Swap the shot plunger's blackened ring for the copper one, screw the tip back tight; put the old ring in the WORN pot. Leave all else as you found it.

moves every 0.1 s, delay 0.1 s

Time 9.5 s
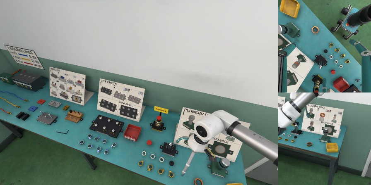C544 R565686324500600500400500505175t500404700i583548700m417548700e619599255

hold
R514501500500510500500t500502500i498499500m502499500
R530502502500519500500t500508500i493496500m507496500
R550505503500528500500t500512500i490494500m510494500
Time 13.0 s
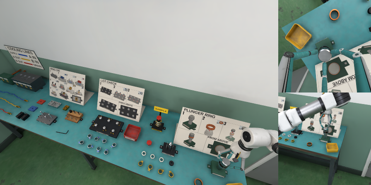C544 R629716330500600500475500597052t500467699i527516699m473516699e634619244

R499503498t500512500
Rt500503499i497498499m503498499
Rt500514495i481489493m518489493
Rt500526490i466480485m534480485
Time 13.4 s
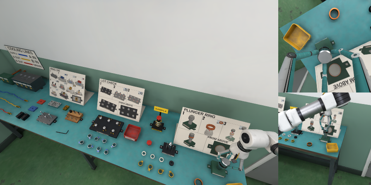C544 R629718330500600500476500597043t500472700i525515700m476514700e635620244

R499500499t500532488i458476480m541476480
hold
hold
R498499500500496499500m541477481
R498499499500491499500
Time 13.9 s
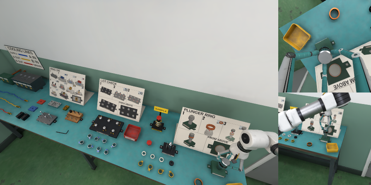C544 R629719330500600500476500597040t500475698i523514699m477513699e635620244

R498499499500487499500
R499499499500484500500
R499499500500480500500i461475481m542480481
R500499500500475500500i463474482m544482481
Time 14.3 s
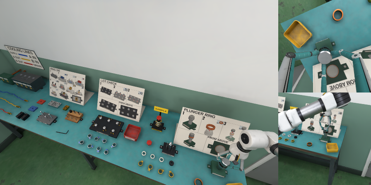C544 R629719330500600500464500593040t500475698i520516698m475510699e635620244

R500499500500466500500i465472482m546484481e506514499
R500499500500459500500
R500499500500466500500i466471483m547485481
R500499500500478500500
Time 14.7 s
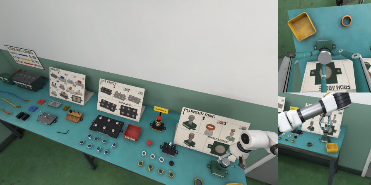C544 R629719330500600500435500576040t500475698i521515698m475511699e636623244

Ri463473482m545482480
R498499499t500529490i460476481m542479481
hold
Ri458478481m540478481
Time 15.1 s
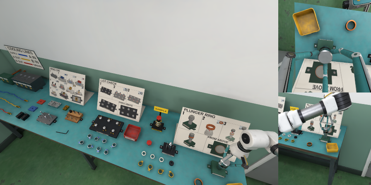C544 R629719330500600500426500567040t500475698i525512699m479515698e637624243

R498499499500495500500t500526491i461480484m537480484
R498499499500476500500t500522494i467483488m531483488
R498499499500454500500t500518495i471486490m527486490
R498499499500435499500t500516496i475487491m525489491
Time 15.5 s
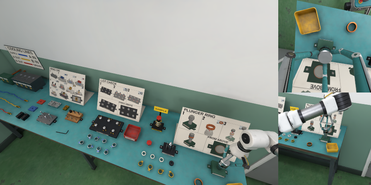C544 R629719330500600500419500558040t500474698i524513699m478514699e637625243

R498499498500426499500t500514496i477488492m523490492
R498499498500422500500t500513497i478489493m521491493e507518497
R499499498500421500500t500512497i480490494m520492494
R499499498500420500500t500512497i481491494
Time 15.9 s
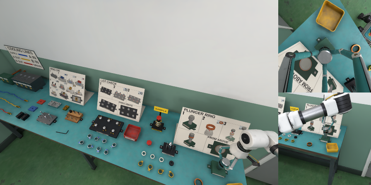C544 R629719330500600500401500487041t500474698i524513699m477514699e638628243

R499499498500420500500t500511497m520493494
R499499498500420500500t500510498i482491495m519493495
R499499498500420500500
R499499498501420500500m519494495e504513499
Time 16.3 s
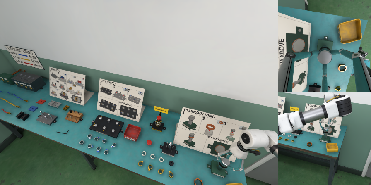C544 R629719330500600500443500418041t500473698i524514699m477514699e640632242

R499499499501419500500
R499499499500419500500
R499499499500420500500
R499499499500420500500e503511499
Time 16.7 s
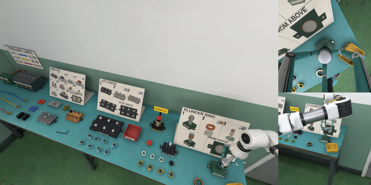C544 R629719331499600500524500403041t500473698i524514699m477514699e640634242

R499499499501420500500
R500499498500420500500
R500499499500420500500
R499499499500420500500
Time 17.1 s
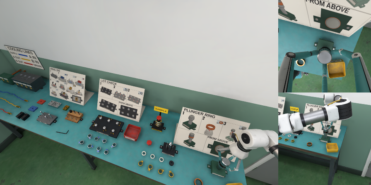C544 R629719330500600500588500452041t500473698i524514699m477514699e641637242

R499499499500420500500
R499499499500420500500
R499499499500423500500t500507498i487494496m514495496
R499499499500442500500t500502500i495498499m505498499e502508499
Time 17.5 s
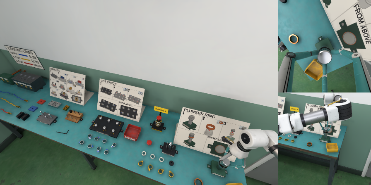C544 R629719330500600499594500533041t500473698i524514699m477514699e641637242

R499499499500467500500t500499500i501500500m499500500
R499499499500506500500t500499500i501500500m499501500
R499499499500539500500t500498500i502500500m499502500
R499499499500563500500t500498500i502501500m499502500
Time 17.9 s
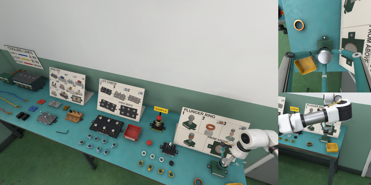C544 R629719330500600499580500560045t500471699i526514699m475514699e642639242

R499498499500574500500t500494500i504503500m495503500
R499498499500578500500t500493500i505504500m494503500
R499498499500579500500e500500500
R499499499500580500500t500498501
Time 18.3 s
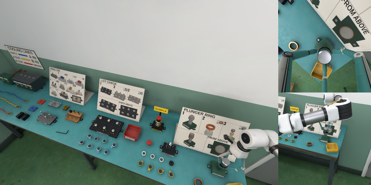C544 R629719330500600499599500490058t500464699i530518699m470518699e641637242

R499499499500580500500t500499501m498501501
R499499499500580499500
R498498499500580499500m499500500
R498498499500580499500i501500501
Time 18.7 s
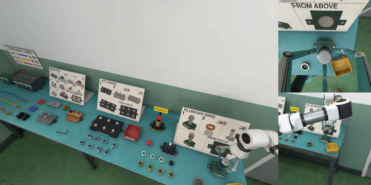C544 R629719330499600499559500419061t500463700i531519699m468519700e641636242

R499498499500580500500e499496500
R499498499500580500500
R499498499500580500500
R499499499500580500500
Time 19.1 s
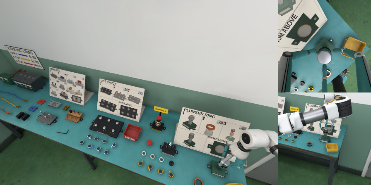C544 R629719330499600500480500402062t500463700i532519700m468518699e640634242

R498499499500580500500e498494501
R499499499500580499500
R499498499500580500500
R499498498500580500500e497492502
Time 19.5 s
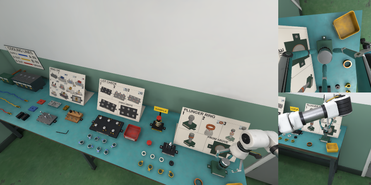C544 R629719330500600500414500450062t500463700i532519700m468518699e639631242

R499498498500580500500
R499498499500580500500
R499498499500576500500t500503500i497498500m502499500e496490504
R499499499500558500500t500509500i492496500m507496500
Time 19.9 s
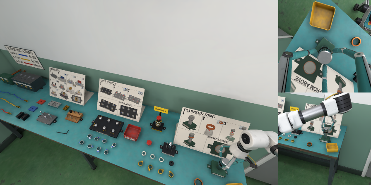C544 R629719330500600500405500530062t500463700i532519700m468518699e638627242

R498498499500536500500t500512500i489494500m510494500
Rt500512500i489494500m510494500
Rt500501500i499499500m504498500
R499499499t500506498i493496497m505497498
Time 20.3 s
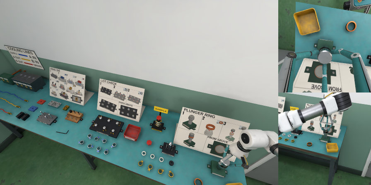C544 R629719331500600500424500566043t500472701i524514701m476514700e637625243

R499499499500501500500t500511496i486492495m511493496
Rt500514495i483491494m515491495
Rt500515496i481490494m516490495
R499498499500496500500
R499498499500477500500
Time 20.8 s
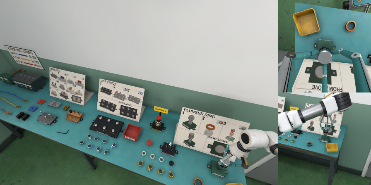C544 R629719330500600500425500566041t500473699i524514699m477514699e637625243

R499498499500454500500
R499498499500435500500
R498498499500426500500i483488495
R498498499501422500500e506517498
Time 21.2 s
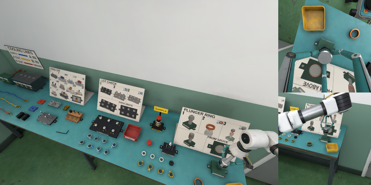C544 R629719330500600500407500537041t500474699i523515699m476513699e638627243

R498498499501421500500i484487495m517492495
R498498499501420500500
R499498499500420499500
R498498499500419499500e504513500
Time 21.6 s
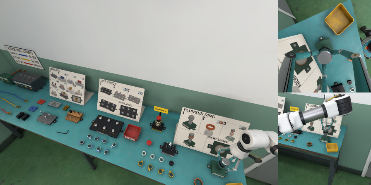C544 R629719330499600500410500457041t500473699i523514699m476513699e639631242

R499498499500420499500
R499498499500420500500
R499498498500420500500
R499498498500420500500
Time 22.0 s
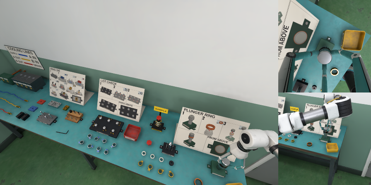C544 R629719331500600500471500404041t500473699i523514700m476513699e640634242

R499498498500420500500
R499498498500420500500e502509501
R499498499500419500500t500514496i484487494m517493495
R499498499500419500500
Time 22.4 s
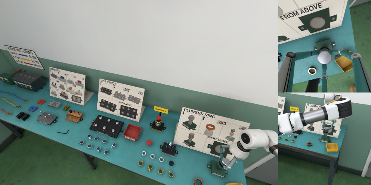C544 R629719330500600500552500415041t500473699i523514700m476513699e641635242

R499498499500419500500
R499498499500420500500
R499498499500420500500
R499498499500420501500e502508500
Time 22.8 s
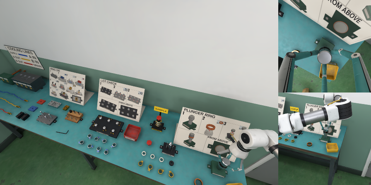C544 R629718330500600499598500482041t500473699i523514699m476513699e641637242

R499498499500424501500t500511497i488490496m513494496
R499498499500442500500t500503499i496497499m504498499
R499498499500468500500t500499500i501500500m499500500
R499498499500506500500t500499500i501501500m499501500
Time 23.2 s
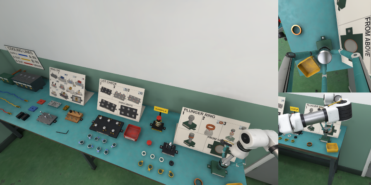C544 R629719330500600499582500557042t500472699i524514699m476513699e641638242

R499498499500539500500t500499500i501501500m499502500
R499498499500562500500t500498500i502501500m498502500
R499498499500574500500t500494500i505503500m495503500e500500500
R499499498500578500500t500493500i507504500m494503500
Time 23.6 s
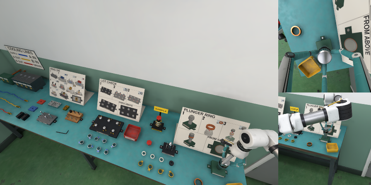C544 R629718331500600499592500540047t500470699i526515700m474515699e641638242

R499499498500579500500
R499499499500580500500m498502500
R498498499500580499500
R498498499500580499500e499496500
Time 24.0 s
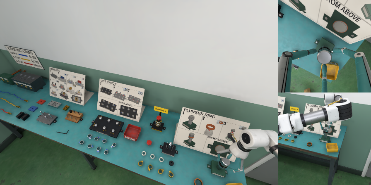C544 R629718330499600499592500460061t500463699i532519700m468518699e641637242

R499498499500580500500
R499499499500580500500
R499499499500580500500
R499499499500580500500e499496500
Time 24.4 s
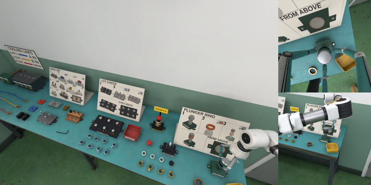C544 R629718330499600500531500405061t500463699i532519700m468519699e641635242

R498498499500580500500
R499498498500580500500
R499498498500580500500
R499498499500580499500e498494501
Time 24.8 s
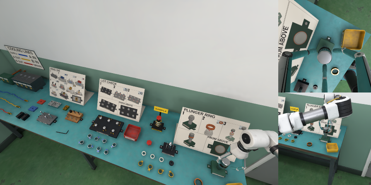C544 R629719331499600500451500413061t500463699i532519700m468519699e640633242

R499498499500580500500
R499499499500580500500
R499499499500580500500
R498498499500580500500
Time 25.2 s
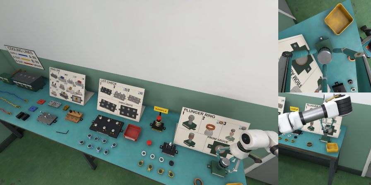C544 R629718330500600501402500479061t500463699i532519700m468519699e639631242

R498498499500576500500t500502501i498498500m502499501
R499498499500558500500t500507501i493496500m506496501
R499499499500536500500t500512500i490494500m510494500
Rt500513500i489494500m511493500
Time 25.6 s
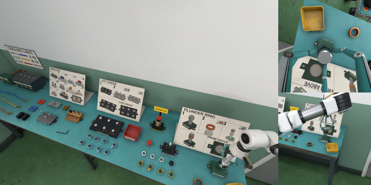C544 R629718330500600500416500554055t500466700i530517700m471517700e637626243

R499499499500507500500t500503499i497498499m503498499
Rt500507498i491496497m509495497
Rt500512496i485492495m515491495
Rt500514496i482491494m517489494
